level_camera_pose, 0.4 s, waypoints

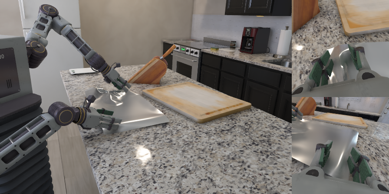R -137 430 930, 69 38 62, 60 18 -78, 57. L -126 427 1390, 62 73 28, 56 -17 -81, 56. Camera 476, 0 33 94, 100 -1 0
R466608482569538562560518422057 L469607597562573528556483419056

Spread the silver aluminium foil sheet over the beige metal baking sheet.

R466610482 L468609597
